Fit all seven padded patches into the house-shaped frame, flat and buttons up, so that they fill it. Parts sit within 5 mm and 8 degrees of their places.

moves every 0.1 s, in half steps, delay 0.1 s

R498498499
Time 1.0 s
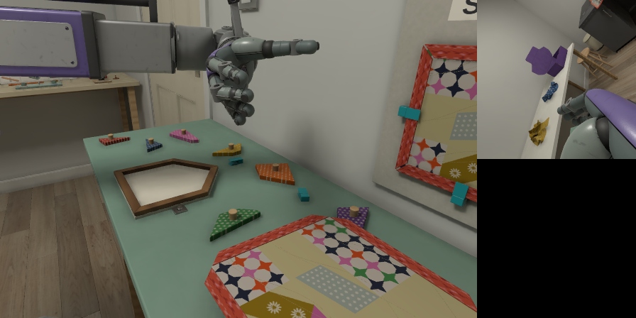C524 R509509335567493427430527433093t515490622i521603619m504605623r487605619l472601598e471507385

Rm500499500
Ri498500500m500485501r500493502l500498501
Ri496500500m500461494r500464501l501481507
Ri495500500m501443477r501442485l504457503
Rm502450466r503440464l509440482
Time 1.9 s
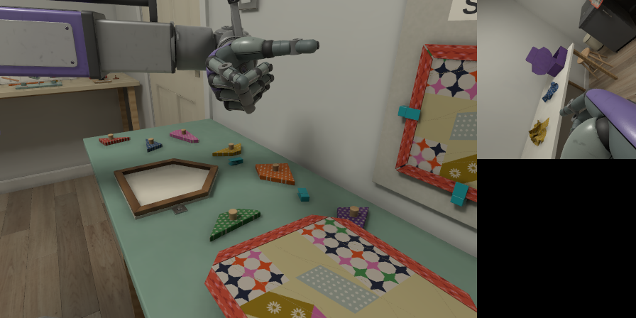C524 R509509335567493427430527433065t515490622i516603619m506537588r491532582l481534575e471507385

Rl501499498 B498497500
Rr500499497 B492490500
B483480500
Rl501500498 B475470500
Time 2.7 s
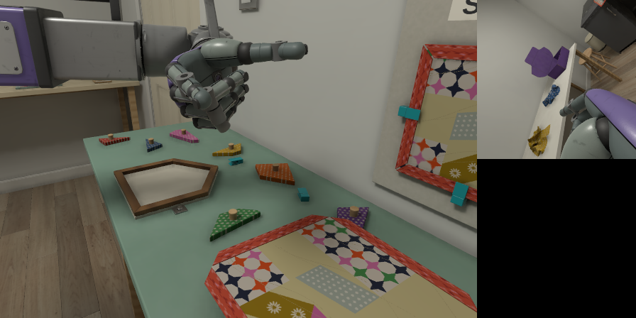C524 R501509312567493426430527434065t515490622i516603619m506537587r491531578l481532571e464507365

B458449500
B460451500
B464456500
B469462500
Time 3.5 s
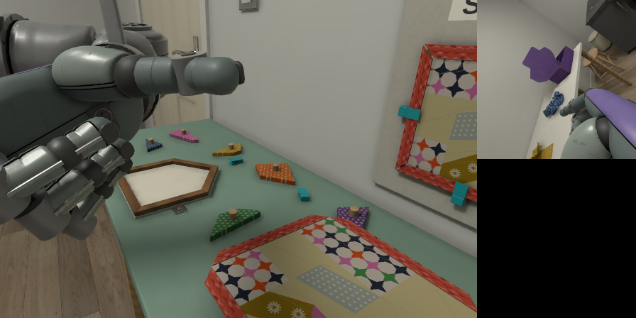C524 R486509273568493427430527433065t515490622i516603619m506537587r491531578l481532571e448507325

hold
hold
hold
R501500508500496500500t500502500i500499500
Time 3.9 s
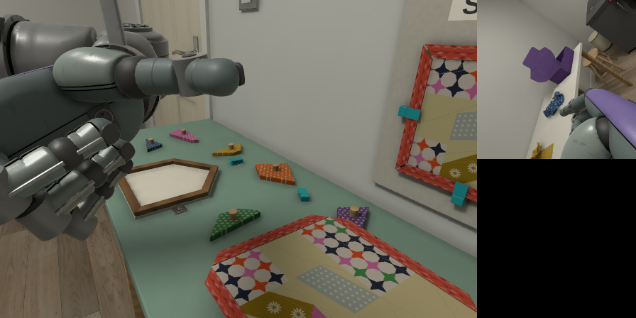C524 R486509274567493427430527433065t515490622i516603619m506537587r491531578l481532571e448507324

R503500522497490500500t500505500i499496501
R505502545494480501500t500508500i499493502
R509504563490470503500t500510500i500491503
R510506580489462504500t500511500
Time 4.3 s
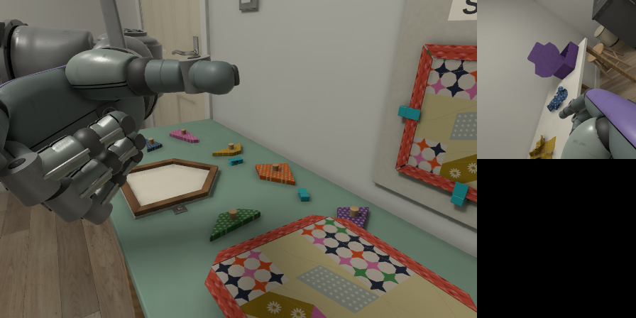C524 R487509280573492433436525427056t515497622i515598620m506537587r491531578l481532571e446508327

R513508590489458504500t500511500i500493502
R513508592488458503500t500511500i500492501
R513508592488458503500t500509500i500490501
R512508594486456504500t500507500i500490501
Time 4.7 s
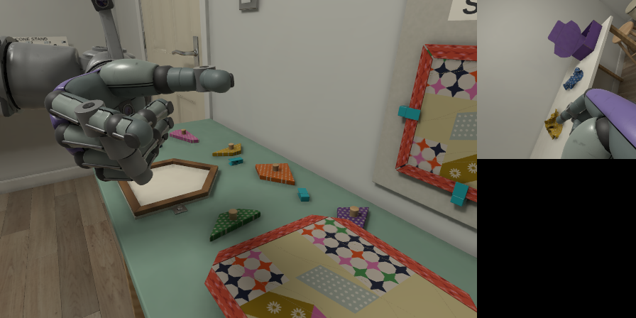C524 R491511298589489455457517411037t515510622i515587622m506537587r491531578l481532571e437512335

R511508596486456504500t500505500i500490501
R511508596485456506500t500504500i499489500
R509508594485456506500t500504500i500491500
R509510594485456506500t500506500i500495500
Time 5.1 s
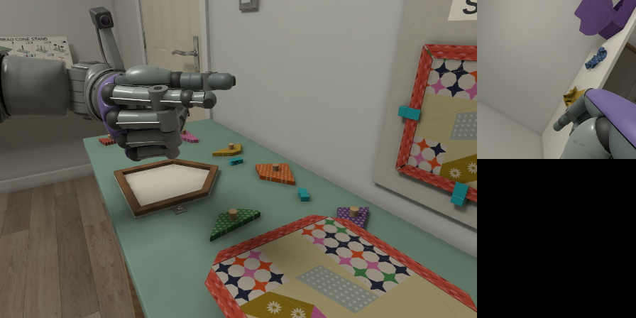C524 R493512317598489482483507402024t515517622i515574623m506537587r491531578l481532571e428515342

R509510594483458505500t500507500i500495500
R509512594483458505500t500507500
R506510595483458505500t500500499i500494499m500500499
R505510593483456505500t501507497i502488498m500499497r500499497l501499498
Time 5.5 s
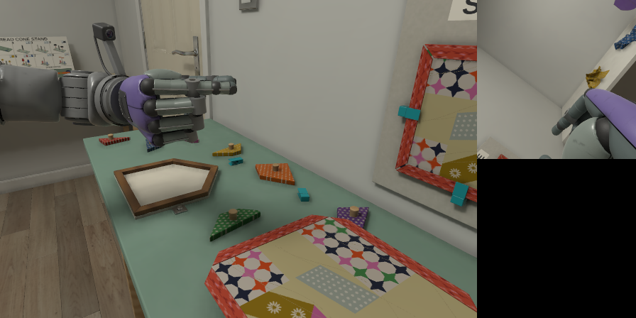C524 R495515336599492510510497401013t515524622i515568623m506537587r491531578l481532571e422518347

R505510593482456506500t500502500i500501500m500499500r500500499l501500500
R503512592482458506500t500504500i500499500m500499500l501500500
R500514592482458506500t501509498i501493498m500499497r500499497l501500498
R497514590481458508500t501516495i502484496m500498496r500499496l502499496
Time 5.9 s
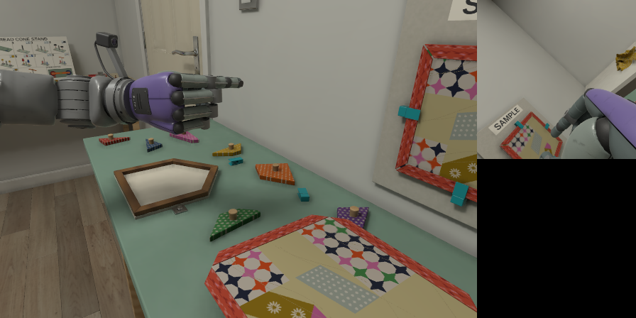C524 R496517356593498537536487408007t515528621i516564622m506535586r491531577l482532570e419520349

R496514589479458507500t499497501i499507501m500501502r500500501l500501501
R494514587479460507500
R493516586479460507500m500502503l500501502
R491516582478460508500l501500501
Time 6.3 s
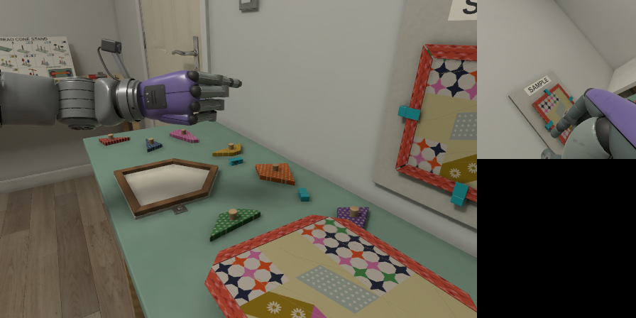C524 R495521374580509559559478423007t515529621i515566623m506536587r492531577l481532569e417521351

R489516581477460507500l501500501
R486516578477460507500
R483516576477460507500
R480516573477462507500l500500501
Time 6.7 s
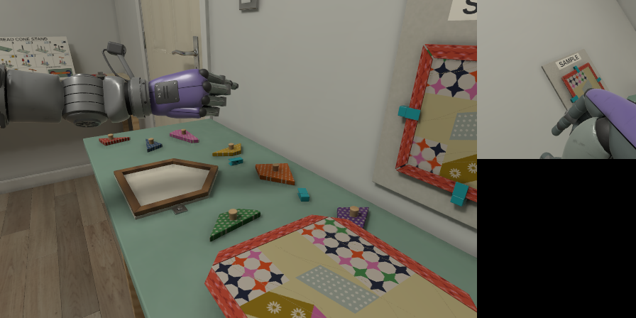C524 R492525391562522575578471444011t515527622i515568623m506536587r492531578l482532570e418520353

R477518571475462508500
R474518568475464508500
R472518564474462507500
R470518563474464507500
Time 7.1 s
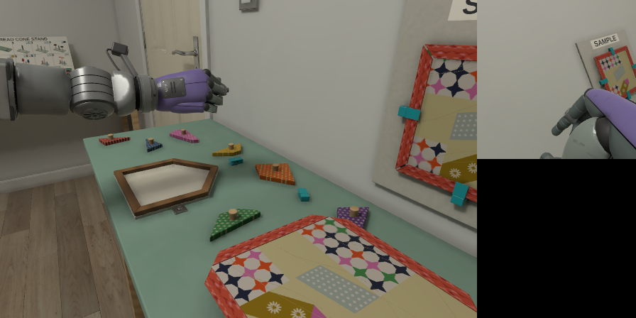C524 R486530405542538583590468469011t515527622i515568623m506536587r492531578l482532570e420519356

R468518559473464509500
R462520557471464508500
R462520551471466508500
R459520549471466508500
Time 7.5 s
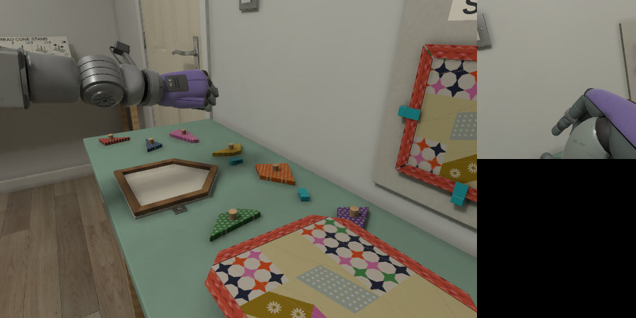C524 R479535416520555581595470497011t515527622i515568623m506536587r492531578l482532570e423515359

R455520546470468509500
R451522543470468509500
R449522539470468509500
R447524534470468509500
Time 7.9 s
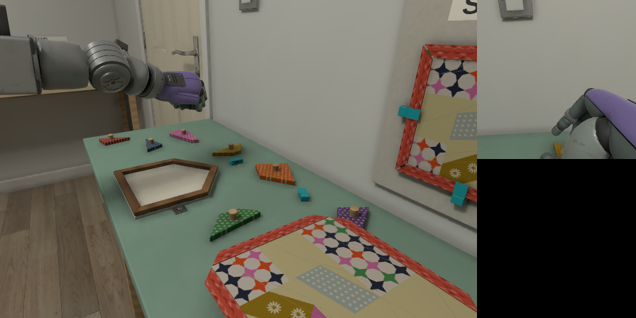C524 R470540425501570571595477522011t515527622i515568623m506536587r492531578l482532570e424511365

R445524533468468508500
R444524529468470508500
R440526527467470509500
R443524521470472509500
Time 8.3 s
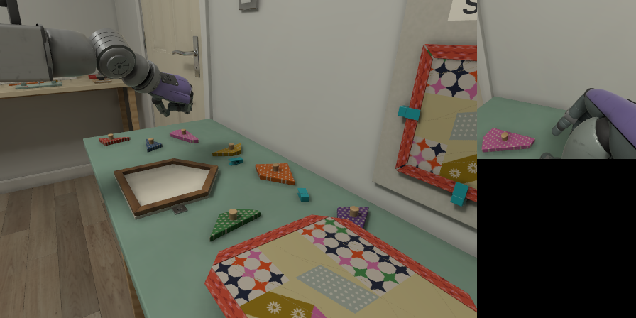C524 R458545431484583553589489544011t515527622i515568623m506536587r492531578l482532570e424508372

R448522517473476509500
R460516512479482507500
R472510506486488504500
R486504502493494502500
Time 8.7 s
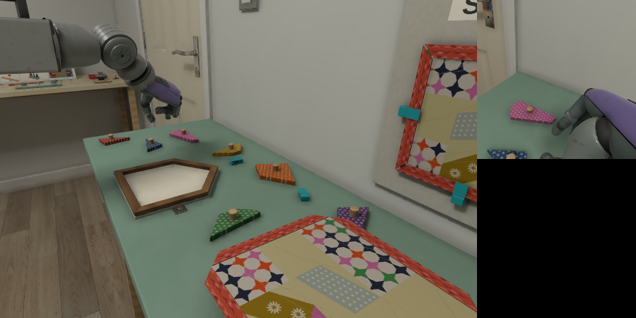C524 R449550434473589536582502558011t515527622i515568623m506536587r492531578l482532570e423505379

hold
hold
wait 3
R498496496
hold
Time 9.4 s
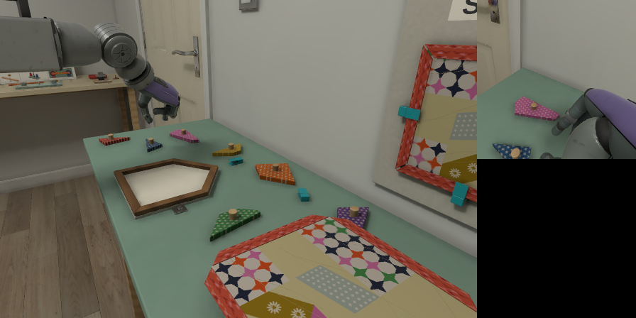C524 R448551434472590534581503559011t515527622i515568623m506536587r492531578l482532570e423505381

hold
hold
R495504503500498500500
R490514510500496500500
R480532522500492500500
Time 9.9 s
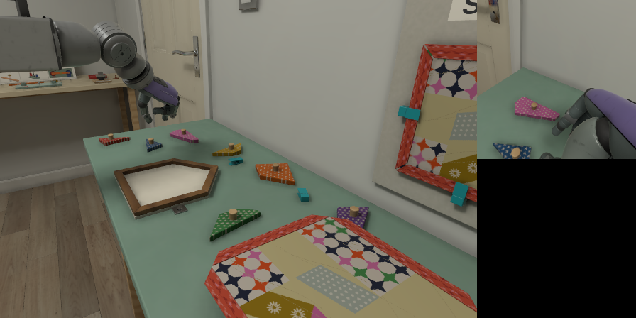C524 R447551434472590533581503559011t515527622i515568623m506536587r492531578l482532570e423505381

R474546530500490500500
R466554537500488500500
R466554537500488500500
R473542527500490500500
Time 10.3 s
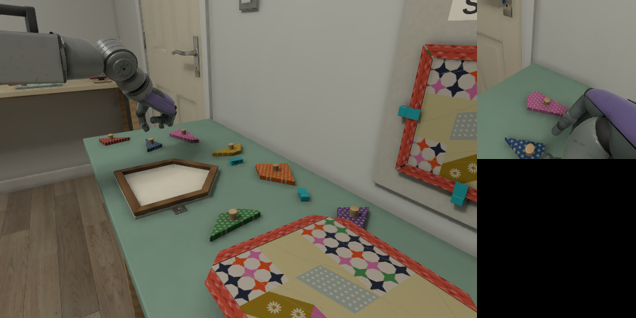C524 R443559439470590531577504564011t515527622i515568623m506536587r492531578l482532570e421512385

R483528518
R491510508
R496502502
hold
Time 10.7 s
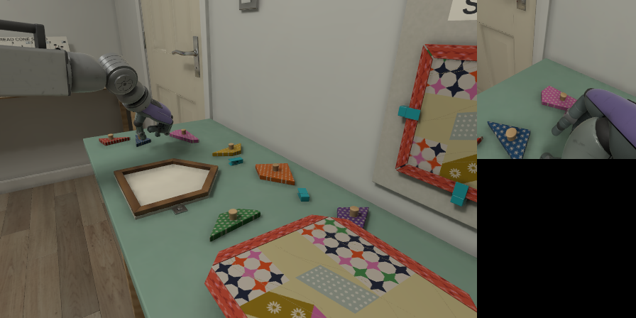C524 R439565444468590530574504567011t515527622i515568623m506536587r492531578l482532570e419517389

hold
R500480497
R497462500
R488452508
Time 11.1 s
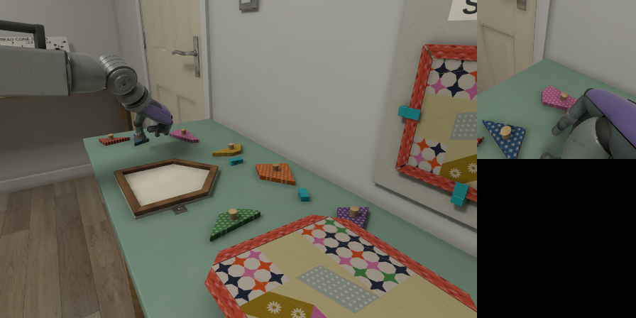C524 R439564444468590530574504567011t515527622i515568623m506536587r492531578l482532570e419517389

R475456521
R457472538
R447490547500498500500
R451516543
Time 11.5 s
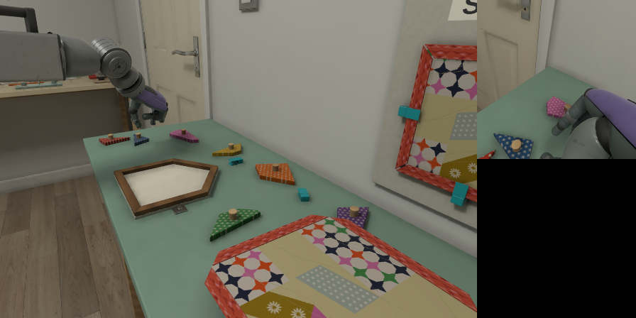C524 R435557448468590530574504567011t515527622i515568623m506536587r492531578l482532570e416510392

R464534530
R480540515500500500500
R493534505
R498518499
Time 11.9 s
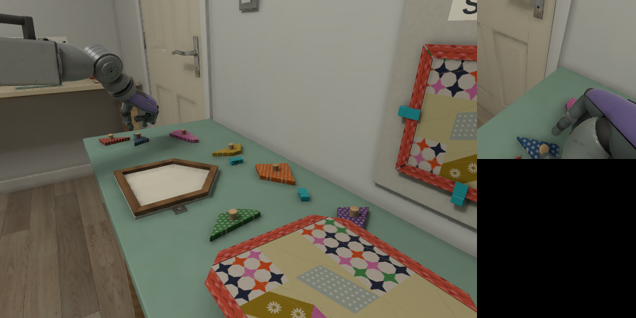C524 R427562454468590529574504568011t515527622i515568623m506536587r492531578l482532570e410514398

hold
hold
hold
R497506500t500502500i500498500
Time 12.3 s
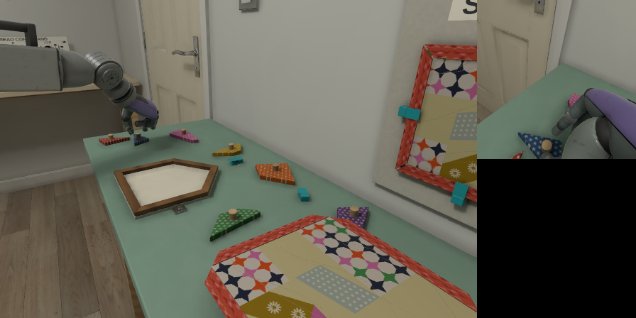C524 R427565454468590529574504567011t515527622i515568623m506536587r492531578l482532570e410517398

R495516503t500505500i500495499
R495520503t500508500
R496518502503500500500t500504500i500496499
R498510499t501504500i501495499
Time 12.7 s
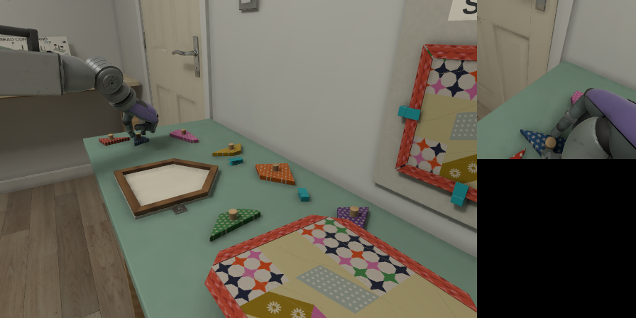C524 R426568455468590529574504568002t515533622i516563622m506536587r492531578l482532570e409519399

R498506499t500504500
Ri500502500
Rt499502499i499505501l501500500
Rt499504498i500499500m500498496r500499496l501500497
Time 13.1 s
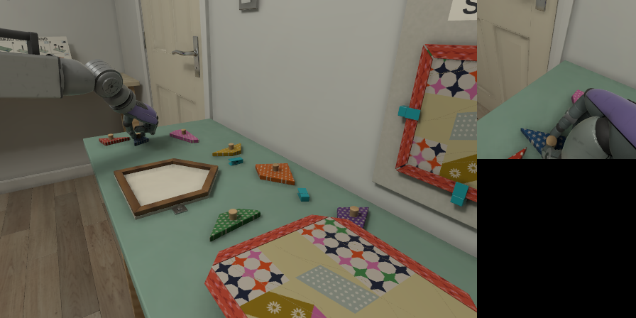C524 R426569455468590530574503568000t516536622i516563622m506536587r492531578l482532570e409520399

Rt499504498i500498500l502499496
Rt500506498i501496499m500498496r500499496l502499496
Rm500498496r500499496l502499496
Rm500498496r500499496l501499496
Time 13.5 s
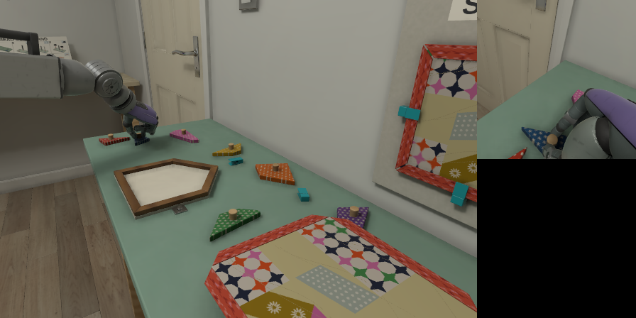C524 R426569455468590530574503568000t516537621i516563622m506534582r492530575l483531566e409520399

Rm500499496r500499496l501500497
R500496497m501499496r500499496l501500497
R500492497m501499496r500499496
R501486498t500503500m500499496r500499496l500500498
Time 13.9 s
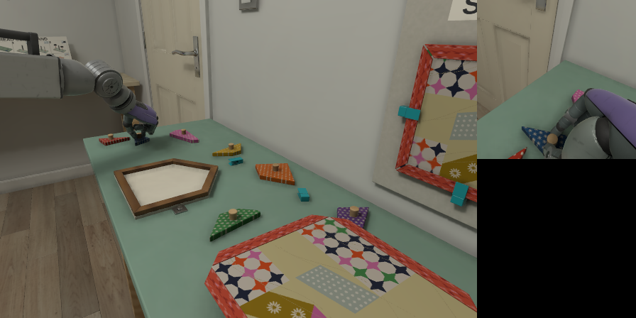C524 R426569455468590530574503568000t516538621i516564622m507533577r492529570l484530561e409520399

R501482498t500501500i500499500m500500498r500500498l500501500
R500484497m500501501r500501499l500501502
hold
Rm500501502r499501500l500500503
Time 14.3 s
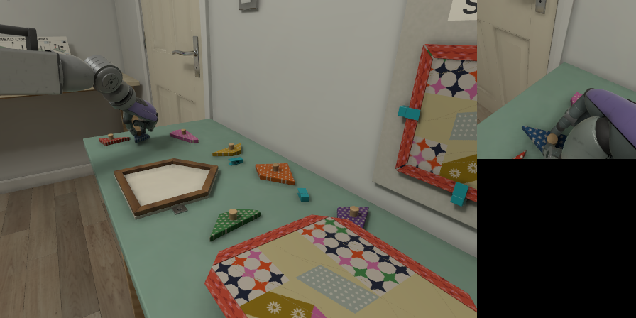C524 R426566455468590530574503568000t516537621i516565622m507533576r492529569l483531561e409518399

hold
Rm500500502
R500488500
R498468499r500500499
R501448493500504500500
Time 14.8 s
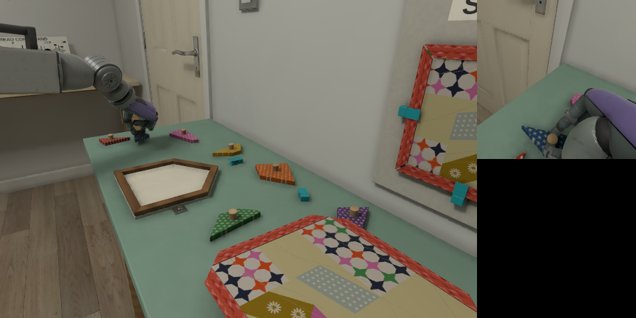C524 R426565455468590530574503568000t516537621i516565622m507533578r491530570l483531562e409518399

R504432483500510500500
R509438469500520500500
R515462453500530500500
R517486440500538500500
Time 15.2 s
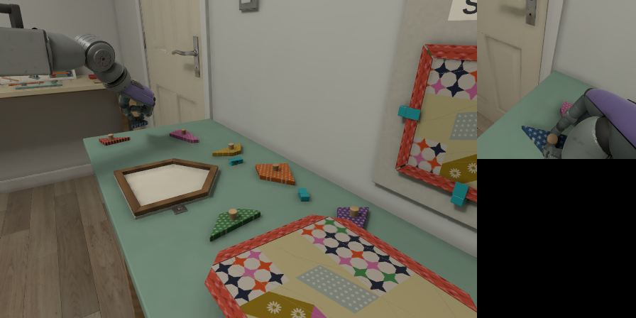C524 R428554452471590533579503561000t516537621i516565622m507533578r492530570l483531562e407509396

R520496434500542500500
R521498432500544500500i500498500
R522500431498544499500t501503499i500497500m500500499
R522500431498544499500i500496499m500500498r500500497l501500500
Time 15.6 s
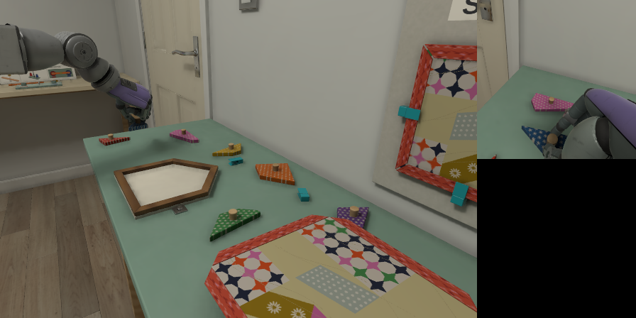C524 R432553440481590540593503537000t516537621i516565623m507533578r492530570l483531562e402507388

R521500432497544500500t501506499i500494499m500500497l501500499
R521500432499546502500t501507498i501494499m500500497r500500496l501500498
R521498432500546500500i501494499m500500497r500500496
R522498431498546499500t500507498i501493499l501500499
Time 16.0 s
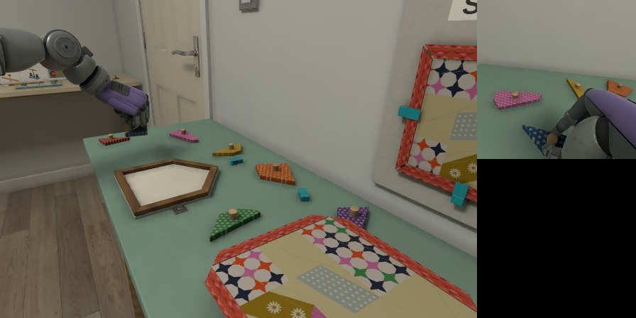C524 R436553428492590543600504509000t516538621i516563622m507533575r492529568l483531560e398507381

R521500432498544499500r500500497
R522500433497544500500m500499499
R522500433499546502500
R522500433499546502500
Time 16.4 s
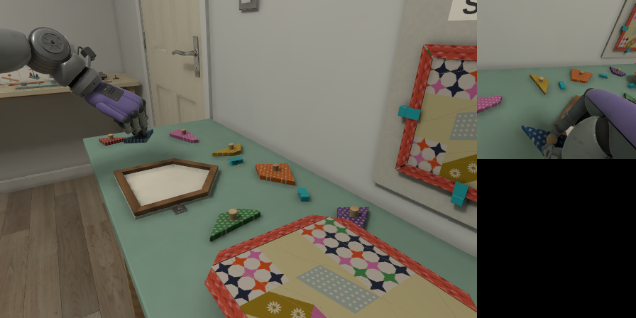C524 R441553415505590543598504480000t516538622i516563622m507533573r492529566l483531559e395507376

R522500433500546500500
R522500433497544500500
R522500433497544500500
R522500433497546500500
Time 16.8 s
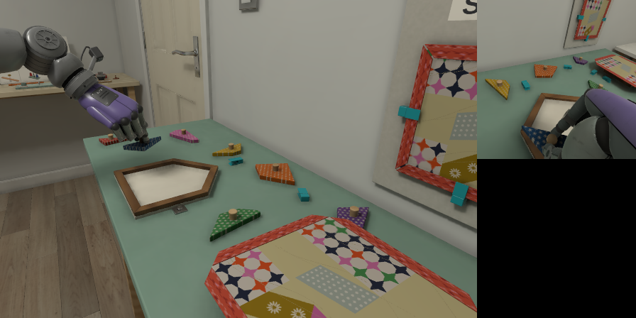C524 R446553402517590539588504453000t516538622i516563622m507532573r492529566l483531559e395507374

R522500433500546500500
R524500435499546502500
R523500436499544502500
R523500436499544502500
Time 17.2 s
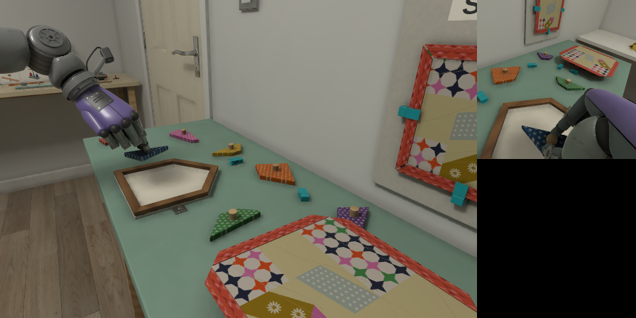C524 R450553390527590533570505429000t516538622i516563622m507532573r492529566l483531559e397507372

R524500435499546502500
R524502437499544502500
R522502441497542500500
R518514448498536499500
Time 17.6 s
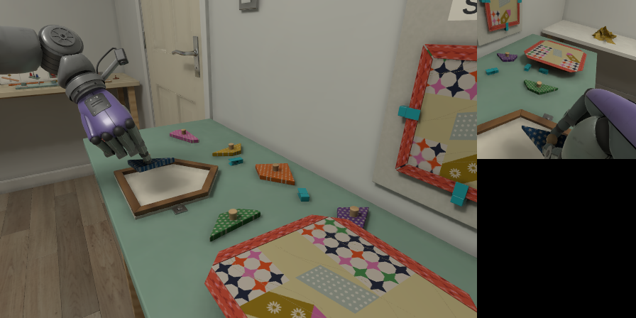C524 R455554378535591524547505412000t516538622i516563622m507532573r492529566l483531559e403507371

R514532463500526500500t501508497
R509544476500516500500t501507497i500496499
R504542488t501505498i500498499m500501502r499500500l501500502
R501530496m500501503r499500501l501500503
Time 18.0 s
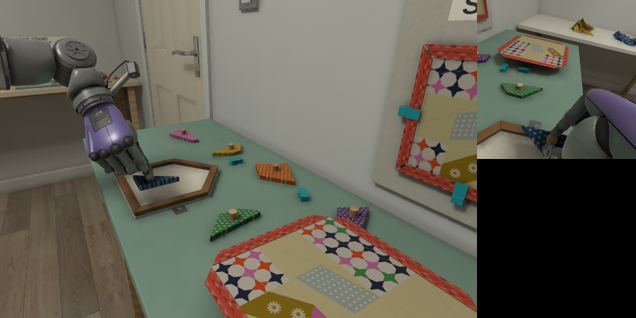C524 R458560371538591518532505406000t516538622i516563622m507532573r492529566l483531559e408511370

Rm499501504r499500502l500501504
hold
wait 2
R500502497502498501500
R499508494503496502500m500500501r501500500l501500502
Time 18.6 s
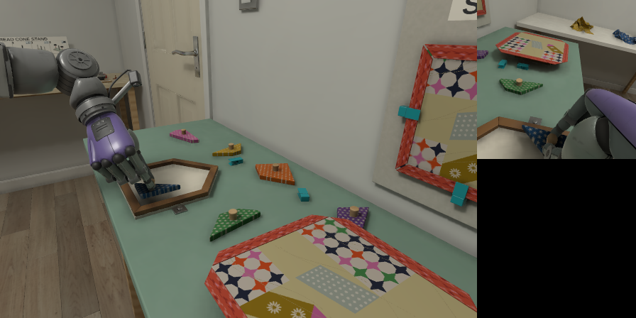C524 R458563371539591517532504405000t516538621i516564622m506533577r491530569l482531562e408514370

R499510494
R501510496502498501500
R501508498
R500510497
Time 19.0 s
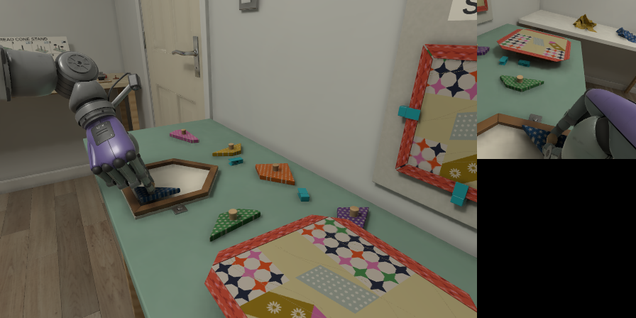C524 R458564371537591519534506406000t516538621i516564622m506533578r492530570l483531563e408515369

R498508496
R499508494
R499506494
R499506494
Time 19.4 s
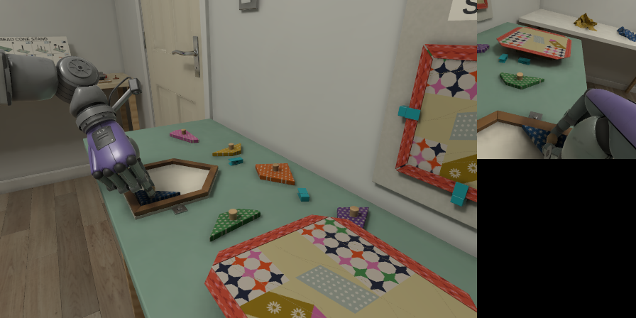C524 R458566371537591519534506406000t516538621i516564622m506533578r493530570l483531563e408517369

hold
hold
hold
Rt500503500i500498500
R500498500t499500500i500501500l500500499
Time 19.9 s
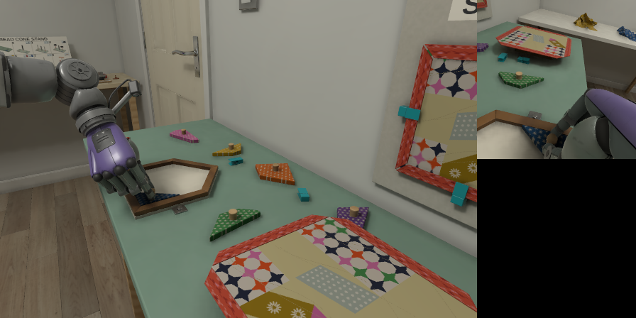C524 R458567370537591519534506406000t516538622i516564622m506533578r493530570l483531563e408517369

Rt500499500l500500499
Ri500501500l500500501
R500496497t501499500i500501500l500500501
R500492497t501499500
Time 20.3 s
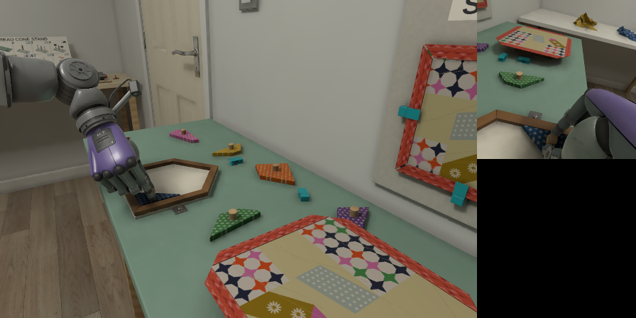C524 R458567370537591519534506406000t516537622i515565623m506534578r493530570l482531563e408517369

R500480497t500495500i499505501r500500501
R500464500500498500500t499492500m500501503r499501503l500500503
R495440509500492500500i500503500l501500504
R491428521500486500500t499495500i501500500m500501503r499501503l501500504
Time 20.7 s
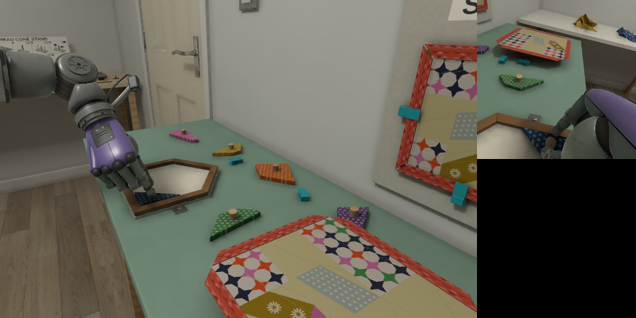C524 R458564370537591519534506406004t516532622i515569623m506534579r492530571l482531564e408515369

R484442539500476500500i500499500m500501503r500501503l501501504
R479468555498468499500m500501503r500501503
R473490566498460499500m500501503r500501503l500501502
R472496570501456498500m500501503l500501502
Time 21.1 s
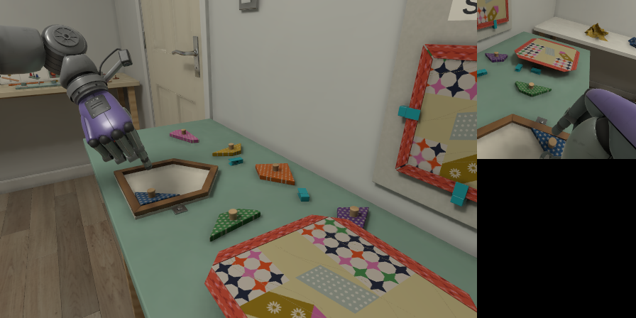C524 R455554377534591523547505412010t515527622i515568623m506535583r492531576l482531568e404506371

R471498569503456500500m500501503
R470498570503456500500
R468498569501456498500
R466498568501456498500
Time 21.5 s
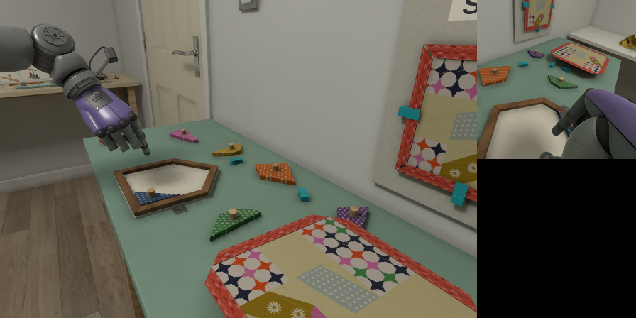C524 R449553391526591532570505428010t515527622i515568623m506536587r492532578l482532570e398506374

R466498565501456498500
R466498565502454501500
R467500563502454501500
R467500563503456500500
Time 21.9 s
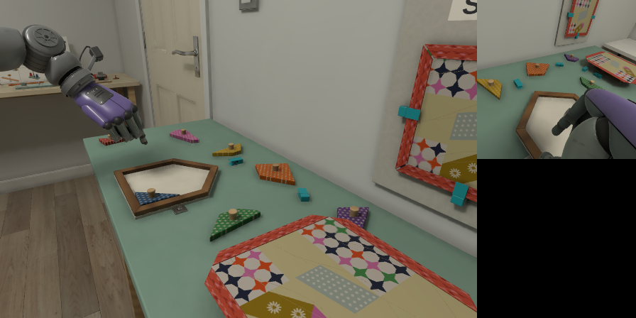C524 R442553405517591538587504452010t515527622i515568623m506536587r492532578l482532570e393506376

R465498564501456498500
R463498563501456498500
R463498560502456501500
R461500558502456501500
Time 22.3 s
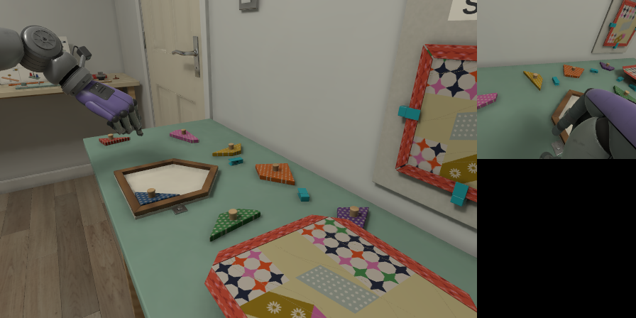C524 R435553418505591541598504479010t515527622i515568623m506536587r492532578l482532570e390506379

R460498560502456501500
R460498560503456500500
R459498557503456500500
R458498556502454501500
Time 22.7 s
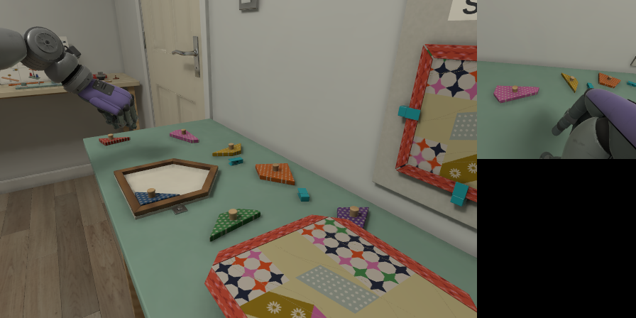C524 R427553429493591541600504507010t515527622i515568623m506536587r492532578l482532570e389507382

R456498555502454501500
R455498556502456501500
R456500555502456501500
R456500555502456501500
